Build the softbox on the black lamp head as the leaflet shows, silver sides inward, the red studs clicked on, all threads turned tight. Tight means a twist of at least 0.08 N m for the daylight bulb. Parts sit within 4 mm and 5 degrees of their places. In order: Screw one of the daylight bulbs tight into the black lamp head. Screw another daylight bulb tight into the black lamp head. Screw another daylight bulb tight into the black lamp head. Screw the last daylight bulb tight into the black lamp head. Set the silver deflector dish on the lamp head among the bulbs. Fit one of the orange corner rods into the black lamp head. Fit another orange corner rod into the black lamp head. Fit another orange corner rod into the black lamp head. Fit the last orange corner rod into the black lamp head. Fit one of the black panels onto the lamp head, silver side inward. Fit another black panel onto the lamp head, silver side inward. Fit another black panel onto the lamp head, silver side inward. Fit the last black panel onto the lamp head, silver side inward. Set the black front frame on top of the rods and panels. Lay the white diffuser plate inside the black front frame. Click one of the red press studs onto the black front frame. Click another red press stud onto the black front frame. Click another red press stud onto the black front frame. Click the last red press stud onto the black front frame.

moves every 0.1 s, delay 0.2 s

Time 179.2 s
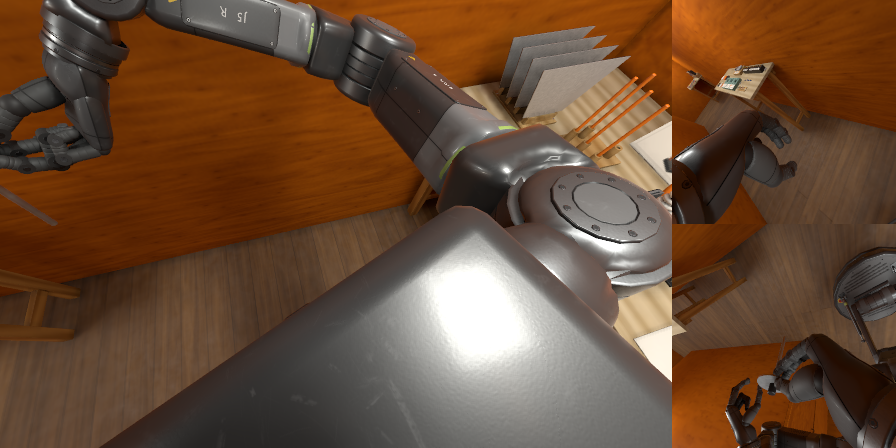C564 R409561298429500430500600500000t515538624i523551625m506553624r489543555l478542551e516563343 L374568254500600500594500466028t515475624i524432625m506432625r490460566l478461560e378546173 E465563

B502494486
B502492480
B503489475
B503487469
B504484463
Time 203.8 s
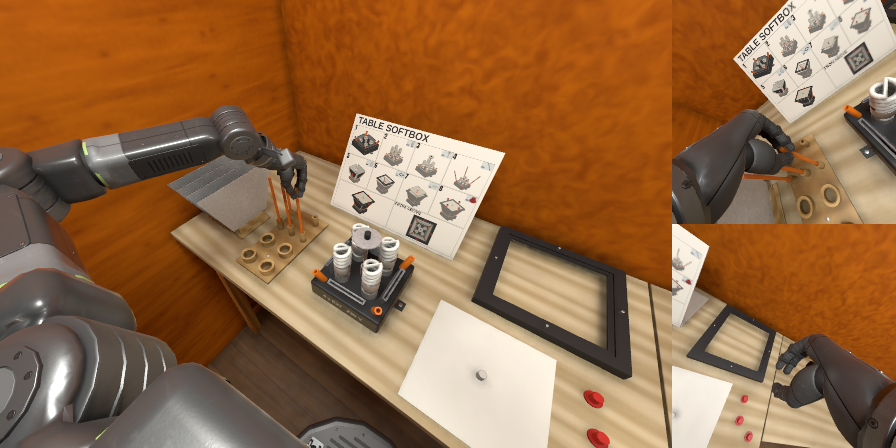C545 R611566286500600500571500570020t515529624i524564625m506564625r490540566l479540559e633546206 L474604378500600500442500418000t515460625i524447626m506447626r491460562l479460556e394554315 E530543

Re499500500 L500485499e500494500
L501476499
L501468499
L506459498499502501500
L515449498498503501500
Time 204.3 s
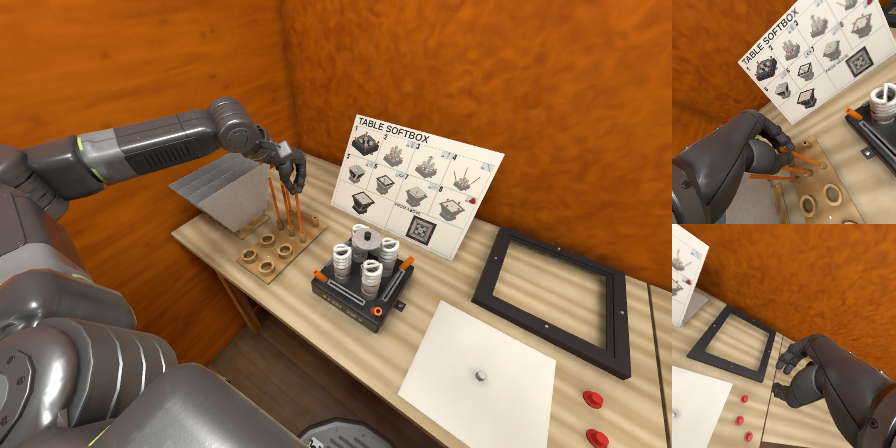C545 R611567287500600500571500570020t515529624i524564625m506564625r490540566l479540559e633547206 L474596378500600500442500418000t515460625i524447626m506447626r490459561l479460556e394552315 E530543

L530447496497506502500e524478520
L545452494496509503500e536469526
L557460491495511505500
L564468490495512505500
L566476489495512505500
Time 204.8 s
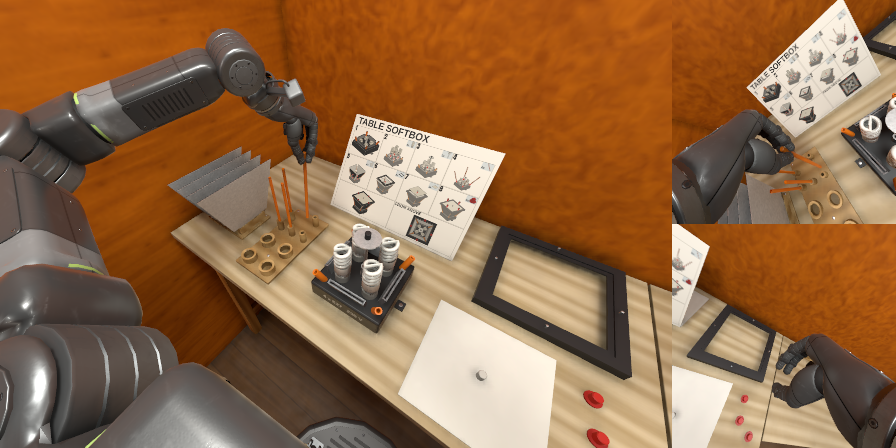C545 R611566286500600500571500570020t515529624i524564625m506564625r490540566l479540559e633546206 L490572376495600495433493426000t515459625i524447626m506447626r490459561l479460556e408540325 E530543

L567481489496511505500
L568486488496510504500e564478516
L568491486497508503500e564481511
L568497484498506503500e564487507
L568503482498506503500e565494504
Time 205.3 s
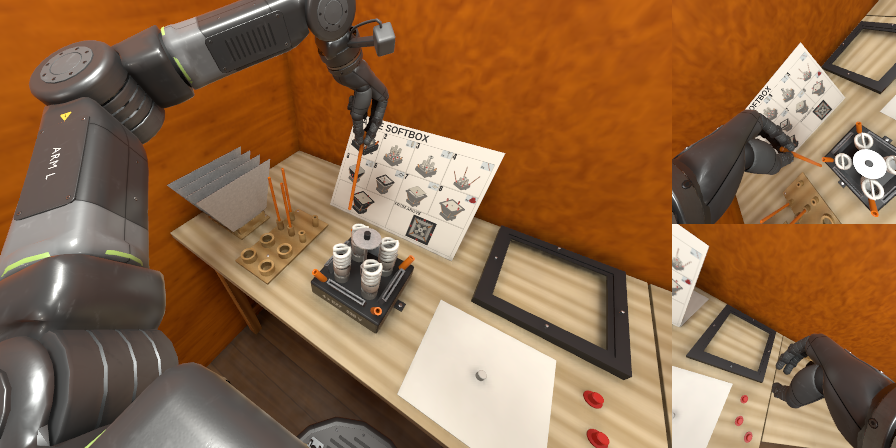C545 R611566286500600500571500570020t515529624i524564625m506564625r490540566l479540559e632546206 L523564370486598489422482440000t515459625i524447626m506447626r490459561l479460556e439528335 E530543

L565509481498507503500e564499500
L564513478498508503500e565502496
L561518476497511505500e567506491
L558521475496515507500
L547523477496520510500
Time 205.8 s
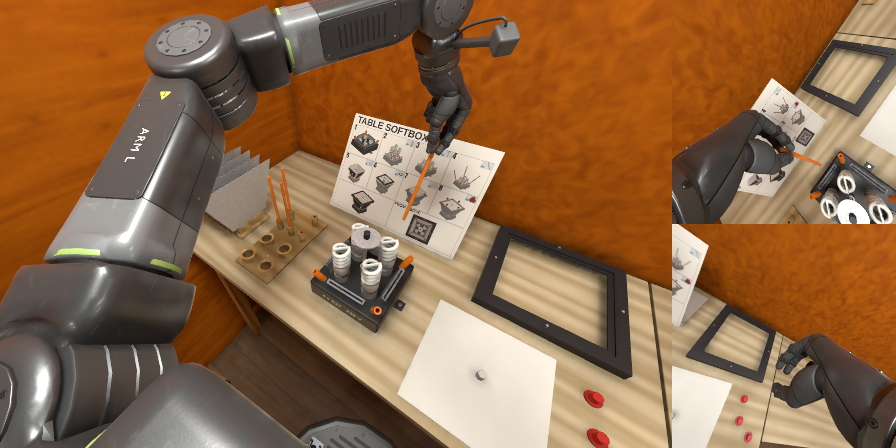C545 R611566286500600500571500570020t515529624i524564625m506564625r490540566l479540559e632546206 L553568361478597487417475450000t515459625i524447626m506447625r490459561l479460556e472527334 E530543

L532522482496523513500
L515519489496521512500
L502515494498514508500
L495509498499507503500
L494503500
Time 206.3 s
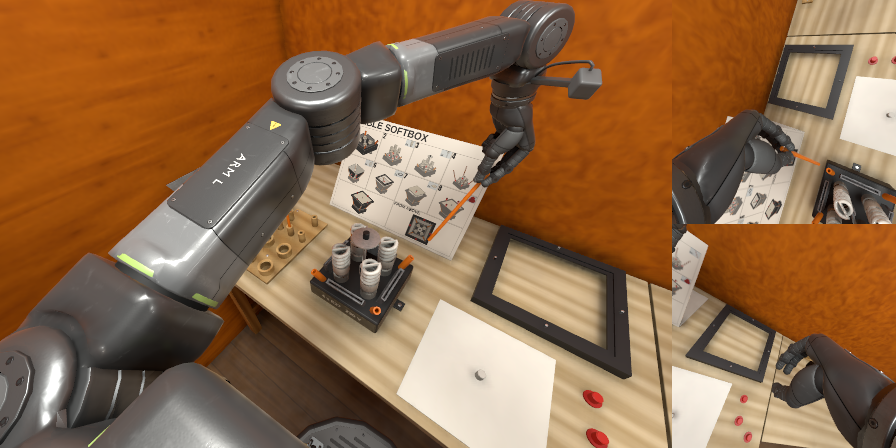C545 R610566286500600500572500570020t515529624i524564625m506564625r490540566l479540559e631546206 L569579353456589491412455484000t515459625i524447626m506448625r490459561l479460556e498535325 E530543

hold
hold
hold
hold
hold
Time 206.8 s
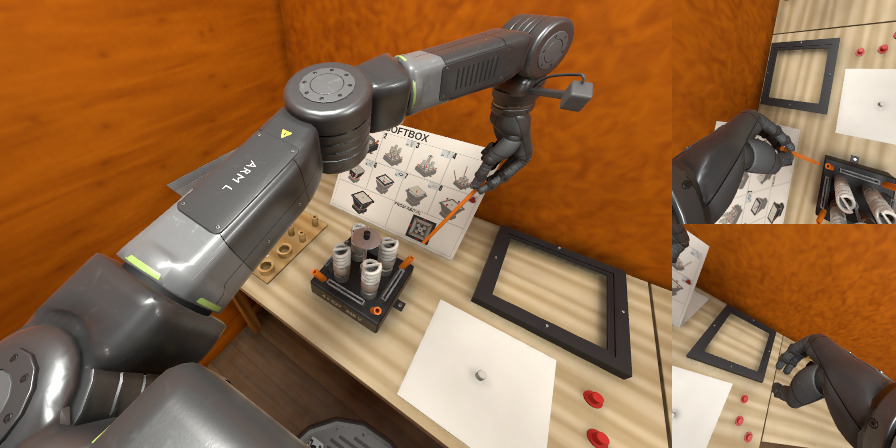C545 R611566286500600500571500570020t515529624i524564625m506564625r490540566l479540559e632546206 L569580353455589492412455486000t515459625i524447626m506448625r490459561l479460556e498536326 E530543

hold
hold
hold
L498499499
L497499499
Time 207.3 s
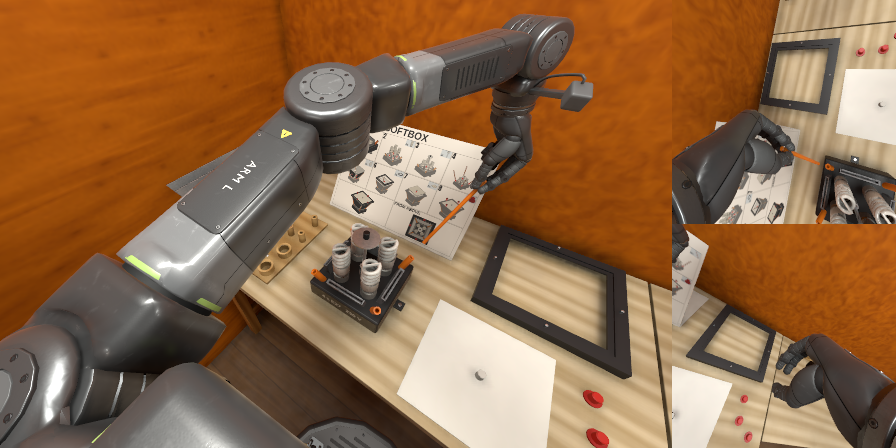C545 R611566286500600500571500570020t515529624i524564625m506564625r490540566l479540559e632546206 L569580353455589492412455485000t515459625i524447626m506448625r490459561l479460556e498536326 E530543

hold
hold
hold
L493503495
L488509491
L485513490
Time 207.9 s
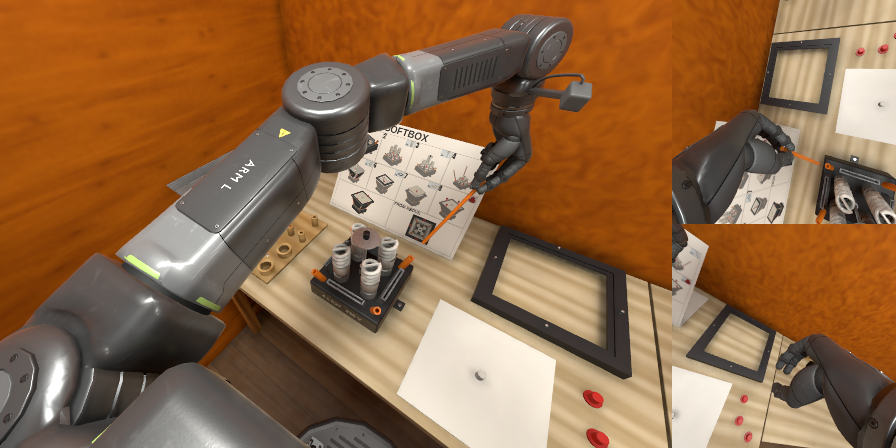C545 R611566286500600500571500570020t515529624i524564625m506564625r490540566l479540559e632546206 L568580353455589492412455485000t515459625i524447626m506448625r490459561l479460556e496536327 E530543

L486515493
L489514496e488502507
L491513497
L493509498
L494508499
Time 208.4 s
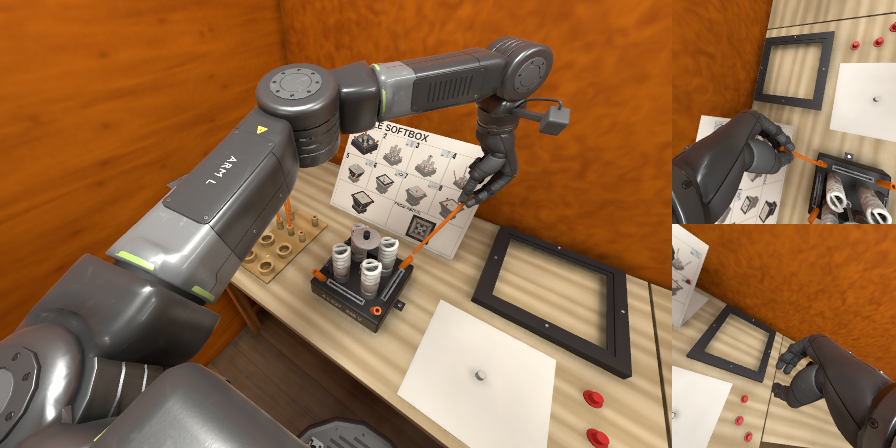C545 R611566286500600500571500570020t515529624i524564625m506564625r490540566l479540559e632546206 L563587349455589492412455485000t515459625i524447626m506448625r490459561l479460556e488537332 E530543

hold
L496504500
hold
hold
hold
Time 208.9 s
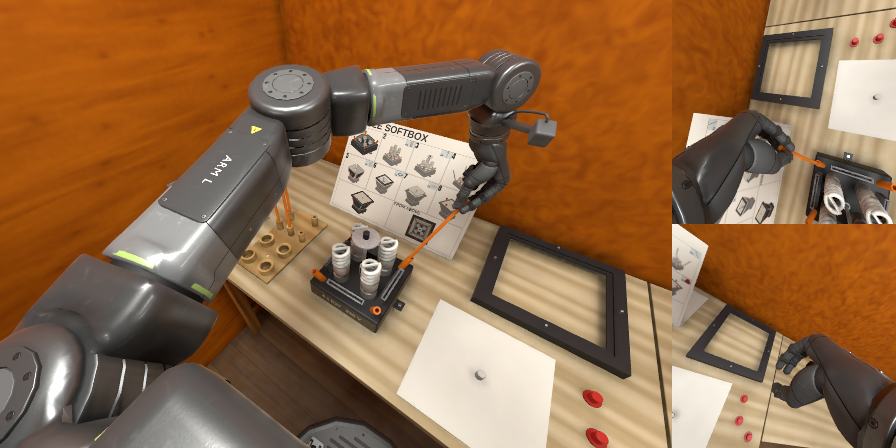C545 R611566286500600500571500570020t515529624i524564625m506564625r490540566l479540559e632546206 L562590349456589492412455485000t515458624i524447626m506449624r490459561l479460556e486538333 E530543

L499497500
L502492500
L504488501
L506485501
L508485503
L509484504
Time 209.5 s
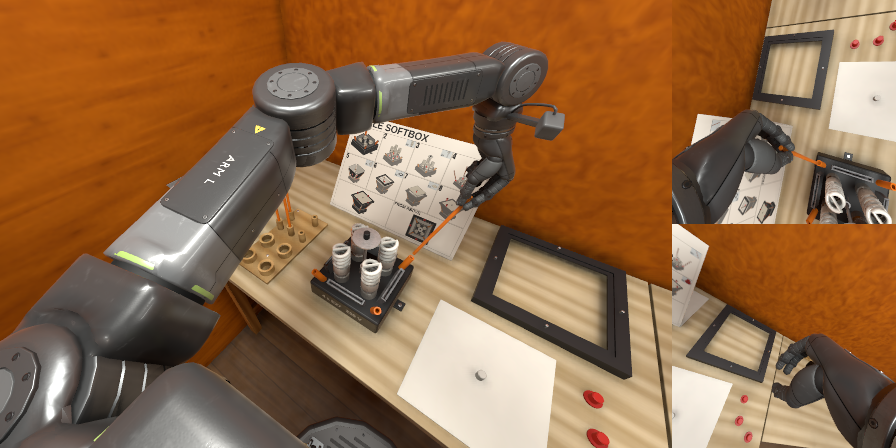C545 R611566286500600500571500570020t515529624i524564625m506564625r490540566l479540559e632546206 L564586350455589492412455485000t515458624i524447626m506449624r490459561l479460556e489537331 E530543

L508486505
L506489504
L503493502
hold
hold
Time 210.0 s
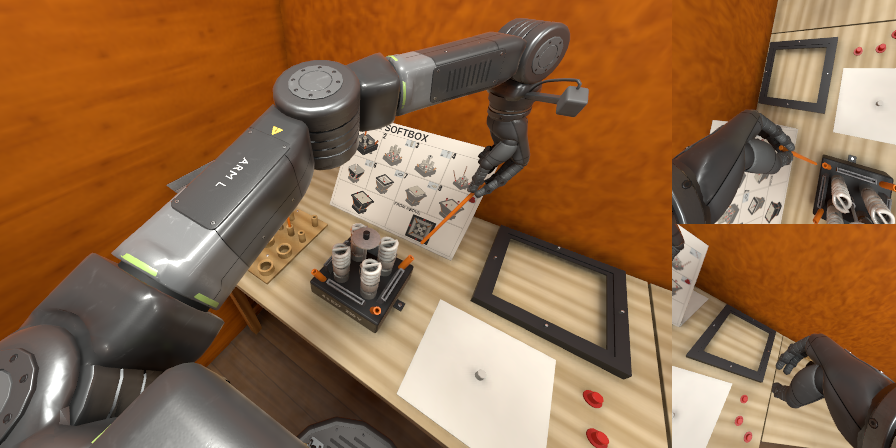C545 R611566286500600500571500570020t515529624i524564625m506564625r490540566l479540559e632546206 L568581352455589492412455485000t515458624i524447626m506449624r490459561l479460556e496536327 E530543

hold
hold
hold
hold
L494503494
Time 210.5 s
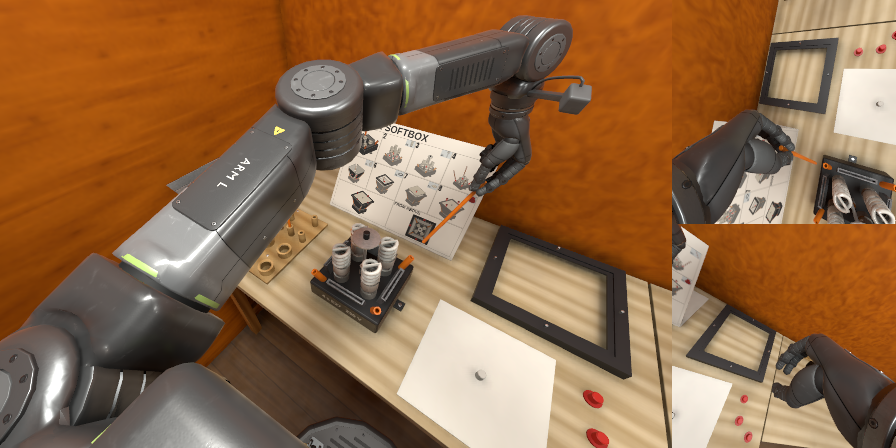C545 R611566286500600500571500570020t515529624i524564625m506564625r490540566l479540559e632546206 L568581352455589492412455485000t515458624i524447626m506449624r490459561l479460556e496536327 E530543

L488508489
L485513488
L486515491
L489515495e489503507
L491513497
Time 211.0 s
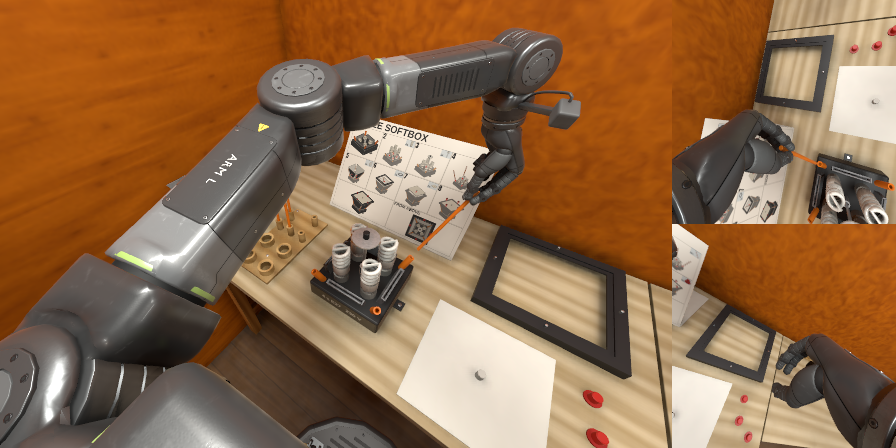C545 R611566286500600500571500570020t515529624i524564625m506564625r490540566l479540559e632546206 L563585348455589492412455485000t515458624i524447626m506449624r490459561l479460556e488537332 E530543

L493510498
L494509498
L495504500
hold
hold
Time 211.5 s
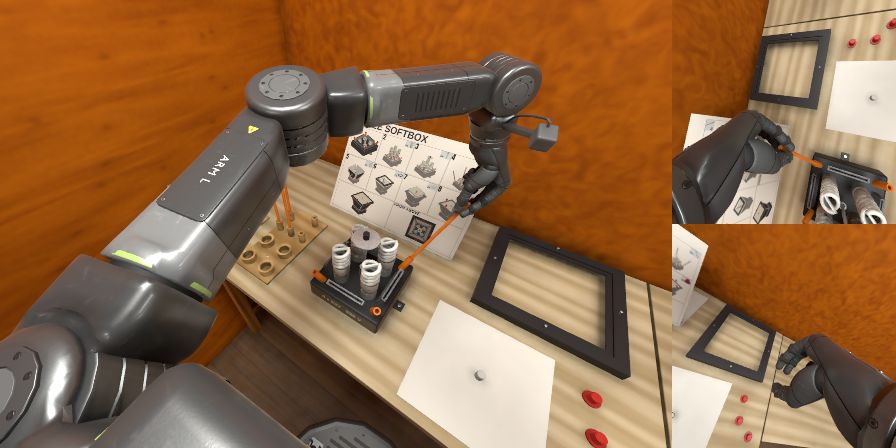C545 R611567286500600500571500570020t515529624i524564625m506564625r490540566l479540559e632546206 L561590347456589492412455485000t515458624i524447626m506450624r490459561l479460556e485538334 E530543

L497502500
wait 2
L499497500
L502492501
L505488501
L506486501
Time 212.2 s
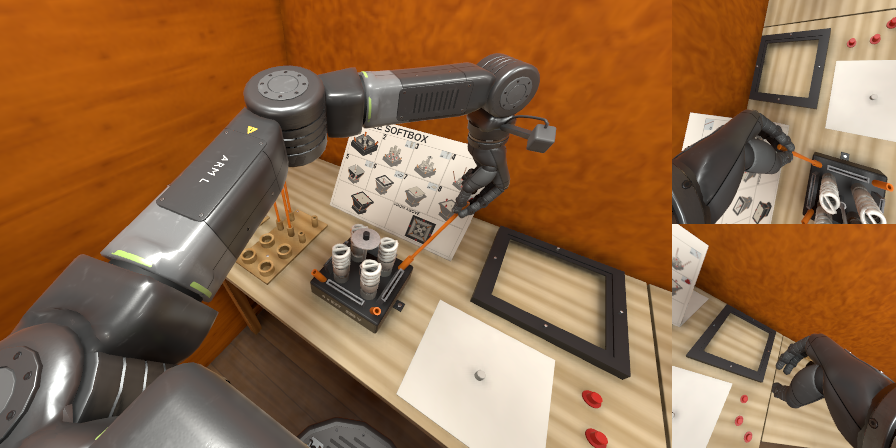C545 R611567286500600500571500570020t515529624i524564625m506564625r490540566l479540559e632546206 L561590347455589492412455485000t515458624i524447626m506449624r490459561l479460556e485538333 E530543

L508485503
L509484504
L508486504
L506488503
L502493502
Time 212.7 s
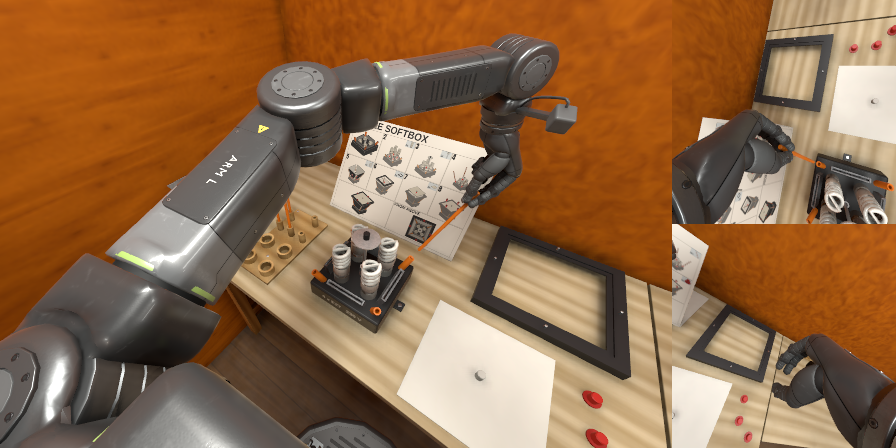C545 R611567286500600500571500570020t515529624i524564625m506564625r490540566l479540559e632546206 L566583349455589492412455485000t515458624i524447626m506449624r490459561l479460556e492536330 E530543

hold
hold
hold
hold
hold
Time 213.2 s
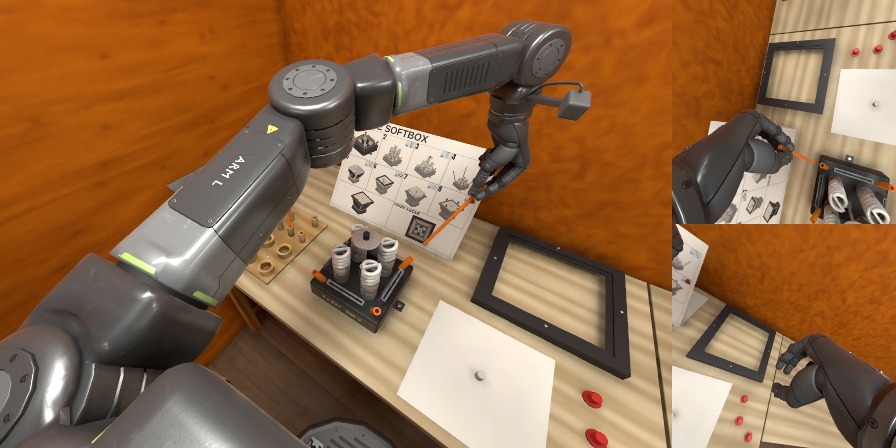C545 R611567286500600500571500570020t515529624i524564625m506564625r490540566l479540559e632546206 L567581350455589492412455485000t515458624i524447626m506449624r490459561l479460556e493536329 E530543

hold
L494504496
L489510493
L486514493
L486515495e485502508
L489514497
L491512498
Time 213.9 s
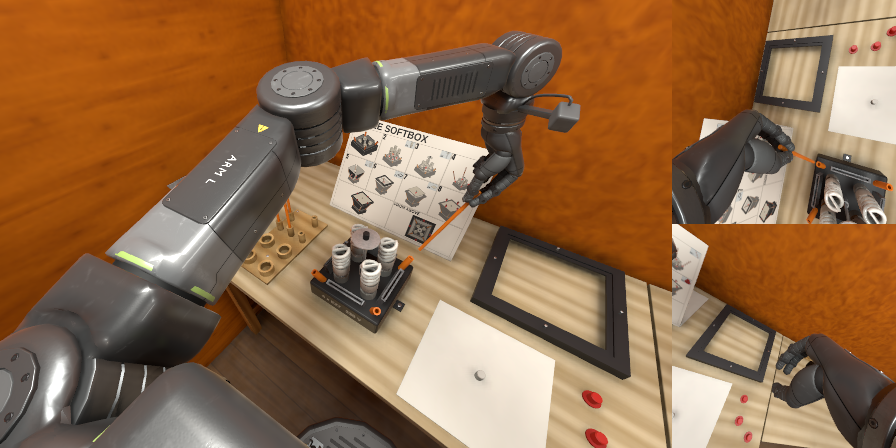C545 R611567286500600500571500570020t515529624i524564625m506564625r490540566l479540559e632547206 L563586348455589492412455485000t515458624i524447626m506449624r490459561l479460556e487537332 E530543

L494509498
L494508499
L496504499
hold
hold
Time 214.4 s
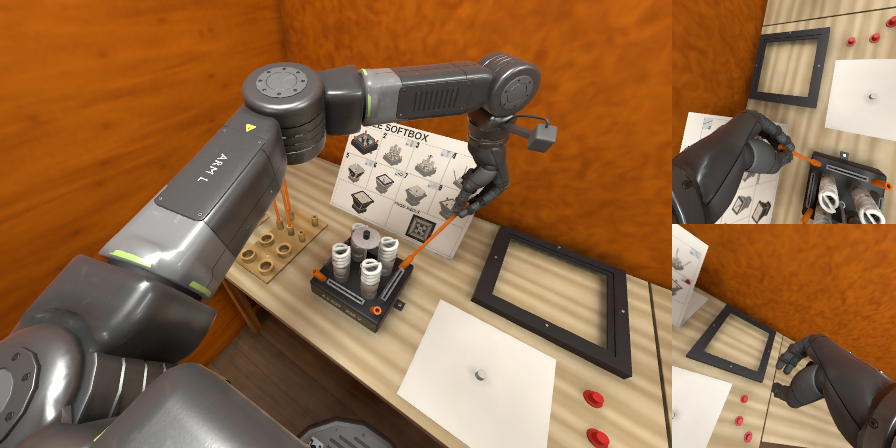C545 R611566286500600500571500570020t515529624i524564625m506564625r490540566l479540559e632546206 L560591347455589492412455485000t515458624i524447626m506449624r490459561l479460556e484538334 E530543

L500503504498499502500
L501508509495498503500
L498513509495498503500
L495515506497499502500
L493513502
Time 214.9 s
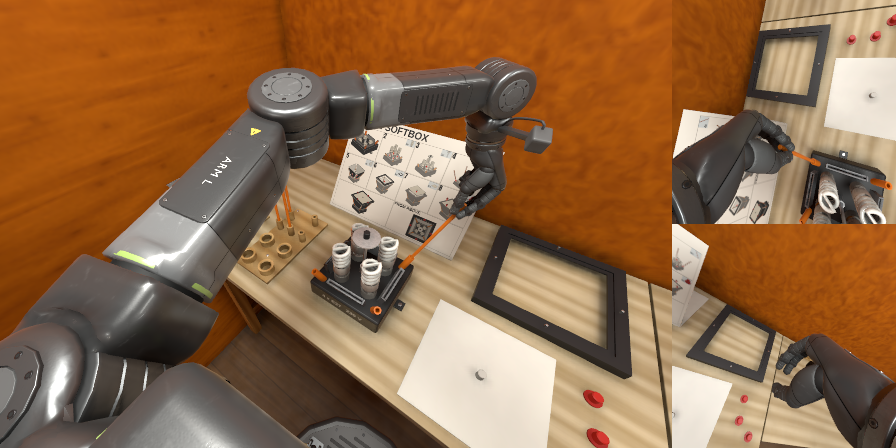C545 R611566286500600500571500570020t515529624i524564625m506564625r490540566l479540559e632546206 L560593349453587487414452486000t515458624i524447626m506449624r490459561l479460556e487541333 E530543

L493510500
hold
L497501500
hold
hold
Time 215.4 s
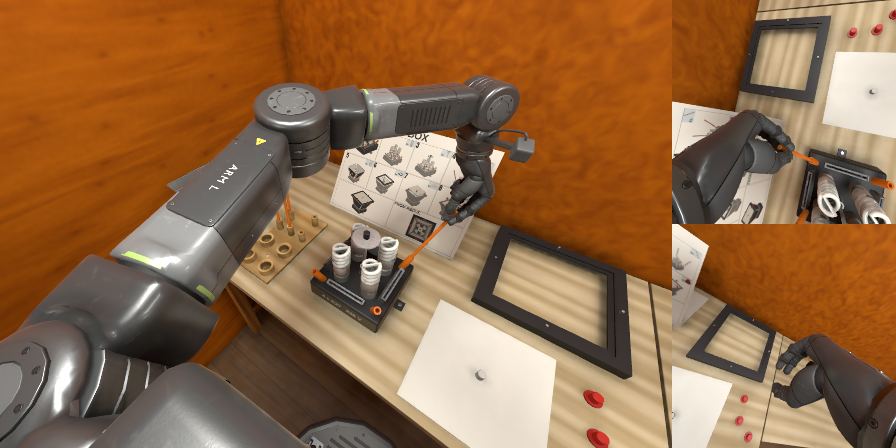C545 R611566286500600500571500570020t515529624i524564625m506564625r490540566l479540559e632546206 L558598350452587486414450486000t515458624i524447626m506449624r490459561l479460556e486543334 E530543

hold
L498500499500498500500t500498499i500502499m500499500
L498500499501498500500t500504500i500496500m500494501r500500502l500501501
L498500500501498500500t500511500i501489500m500488501r500501503l500501503
L498499500t500513500i501488500m501487501r500501505l501501503
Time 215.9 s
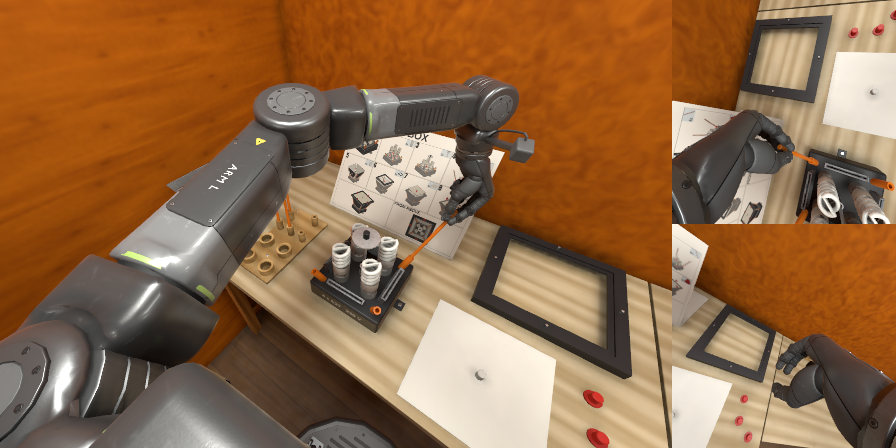C545 R611566286500600500571500570020t515529624i524564625m506564625r490540566l479540559e632546206 L558599350452587485415450484000t515458624i524447626m506449624r490459562l479460556e485543334 E530543

Li500490499m501487501r500501503l500500502
Li499494499r500500502l500500501
Li499499500m500498500l500500501
hold
Lm500502500
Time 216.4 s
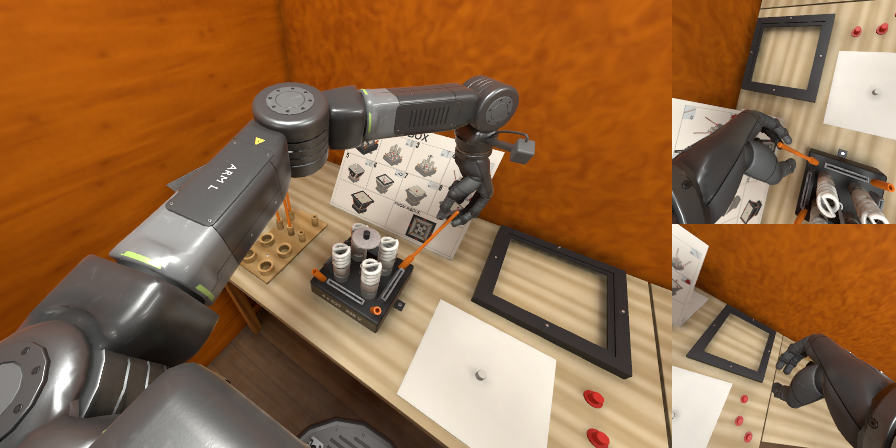C545 R611566286500600500571500570020t515529624i524564625m506564625r490540566l479540559e632546206 L558599350452587485415450484021t515471624i524435625m507435625r490460566l478461560e485543334 E530543

L499499499i500501500
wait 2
L503491500t500501500m500499500
L507481501t500497500i500502500m500501500r500500499l501500499
L512471502t500499500i500501500r501500500l501500500
L512466503501501499500t500497500i500501500r500500499l500500499e519484487
L506457507501502497500t500501500r500500501l500500501e512480489
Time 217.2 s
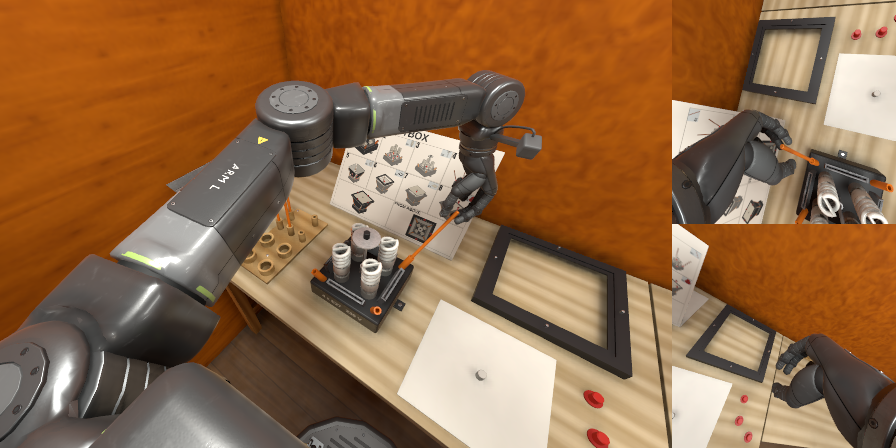C545 R611566286500600500571500570020t515529624i524564625m506564625r490540566l479540559e632546206 L561594350452587485415450484020t515470624i524436625m507435625r490460566l479461559e489541332 E530543

L495449511502503494500e498476496
L478447516502505492500
L462451520502505491500
L451458523502505491500r500500499
L445466523502506491500
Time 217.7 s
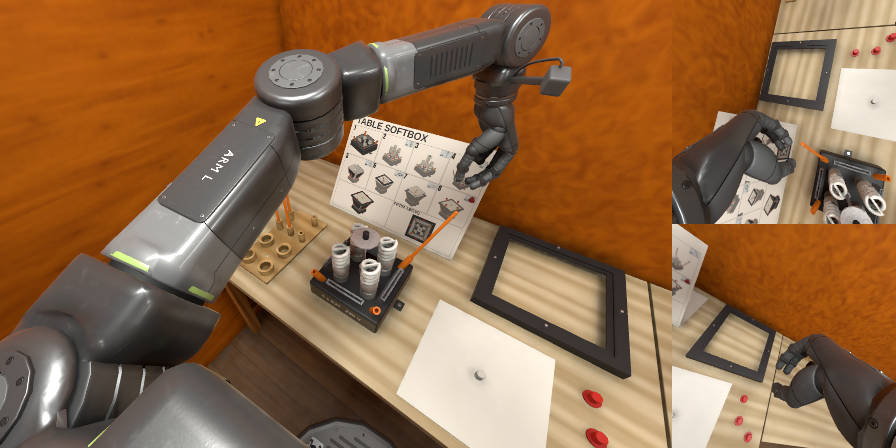C545 R610567286500600500571500570020t515529624i524564625m506564625r490540566l479540559e631546207 L559572356459591490410458487019t515470624i524436625m507436625r490460567l479461560e483531332 E530543

L440475521501506491500e439496512
L437482520501505491500e436501509
L435490520501505492500e437506505
L435496519501505492500e440512502
L434503519500504493500e440516497
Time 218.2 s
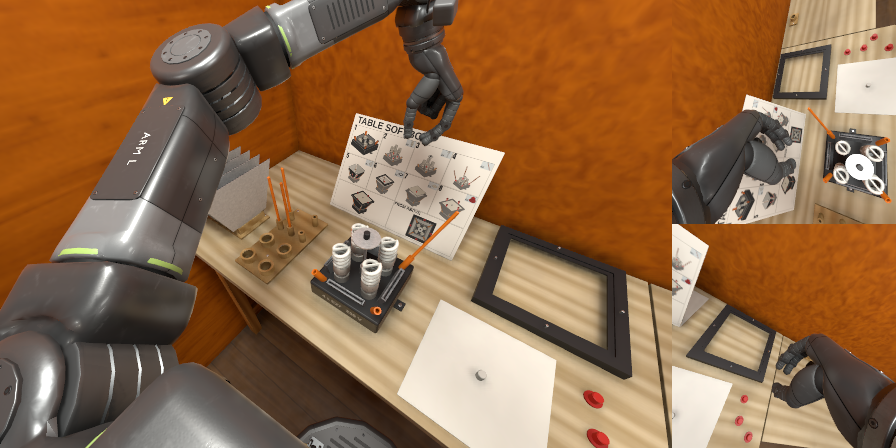C545 R611566286500600500571500570020t515529624i524564625m506564625r490540566l479540559e632546206 L531559367473596496404473495019t515471624i524436625m507436625r490460566l479461560e452530337 E530543

L434508518500504493500
L435513517500504494500
L436515516500503494500
L437519515500503494500
L439523514501503494500e459520485
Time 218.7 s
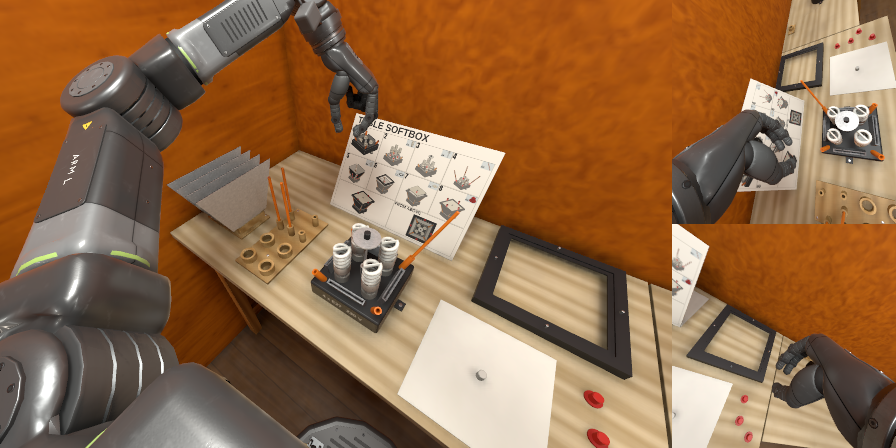C545 R611566286500600500571500570020t515529624i524564625m506564625r490540566l479540559e633546206 L500562376485599499401485502019t515471624i524436625m507436625r490460566l479461560e425539334 E530543

L442530513501504495500e463518483
L447536512500503495500e468518483
L456544510500503495500
L466548508500503495500
L480546504
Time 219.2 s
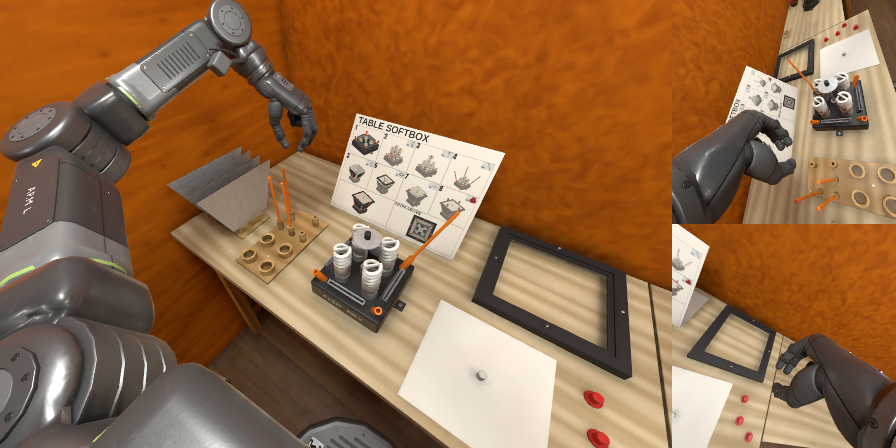C545 R611566286500600500571500570020t515529624i524564625m506564625r490540566l479540559e633546206 L470580384497600500400497507019t515471624i524436625m507436625r490460566l479461560e408549326 E530543

L490540502500501498500
L498532499
L500527499
L501521499
L501516499
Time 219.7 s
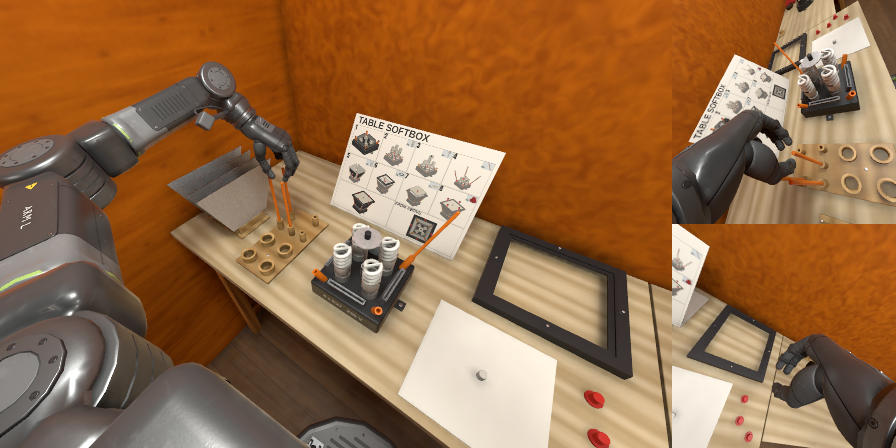C545 R611566286500600500571500570020t515529624i524564625m506564625r490540566l479540559e633546206 L464598385500600500400500510019t515471624i524436625m507436625r490460566l479461560e404556324 E530543

L501509499
hold
hold
hold
hold
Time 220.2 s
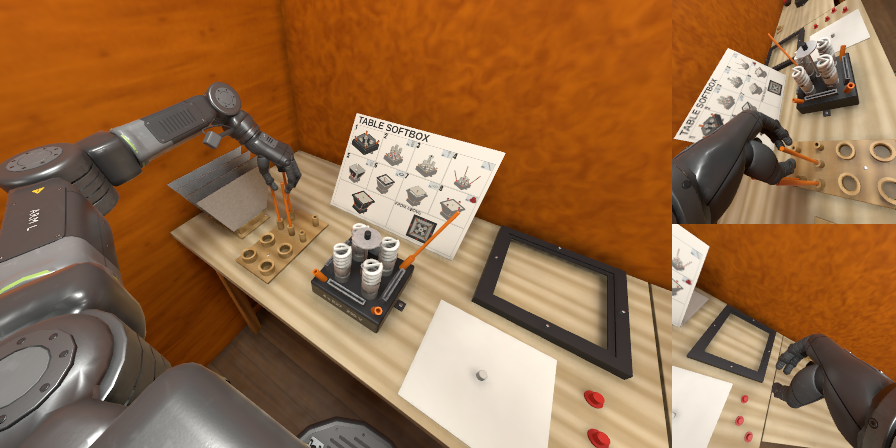C545 R611566286500600500571500570020t515529624i524564625m506564625r490540566l479540559e633546206 L464604385500600500400500510019t515471624i524436625m507436625r490460566l479461560e404557324 E530543

hold
hold
L502498499
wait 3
R500499499 Lt500496500i500505500m500504500
hold
Lt500496500i500505500m500504500
Lt500496500i500505500m500504500
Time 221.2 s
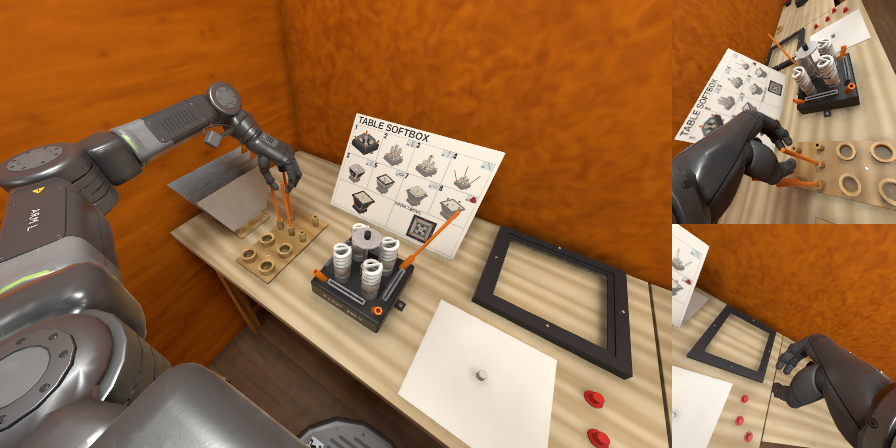C545 R611566286500600500571500570020t515529624i524564625m506564625r490540566l479540559e633546206 L464604385500600500400500510016t515469624i524438625m507438625r490460566l479461560e404557324 E530543

Li500505500m500504500
Lt500497500i500505500m500504500
Lt500496500i500506500m500505500
Lm500505500
Lt500496500m500505500
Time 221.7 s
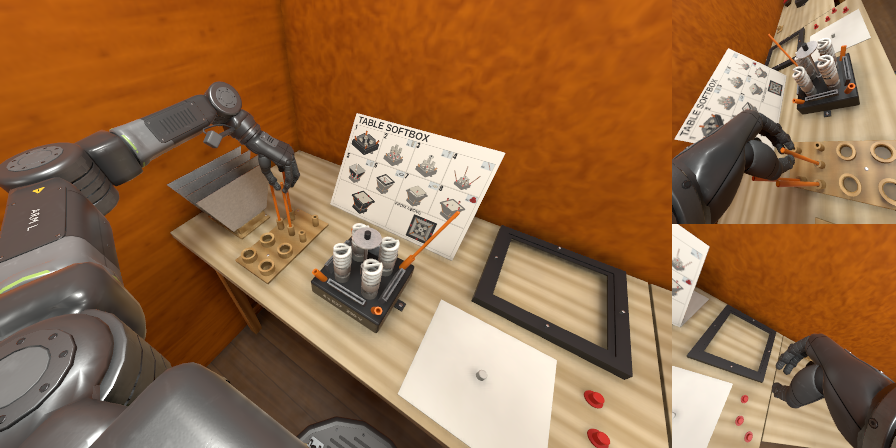C545 R611566286500600500571500570020t515529624i524564625m506564625r490540566l479540559e633546206 L464604385500600500400500510004t515464624i524446626m507444625r490460566l479461560e404557324 E530543

Lt500497499i499502499m500500499l500500499
Li499502499r500500498l500500498
Lt500494499i499505499m499502499r500500497l501500497
Lr500500497
Lt501495499r500500497l501499498
